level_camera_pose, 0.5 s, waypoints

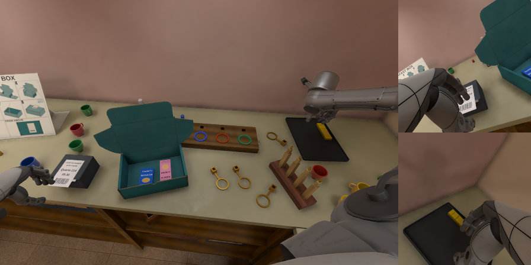R 518 541 609, -7 99 9, 97 5 23, 43, tips 14 21 134, 25 80 135, 7 80 135, -12 81 131. L -460 505 247, 6 98 19, 12 18 -98, 36, tips 14 -25 134, 25 -76 135, 6 -77 135, -12 -77 131. Base. Head -22 46. Camera 674, 0 72 69, 100 0 0
R630635402493599509597505523043t500500500i500500500m500500500r500500500 L385626312506598519512518402036t500500500i500500500m500500500r500500500 B500500500 E500500

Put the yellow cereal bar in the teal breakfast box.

R656644409497599512600504494042i501500500m500499500 L385626312506598518512518402036t500501499m500499500
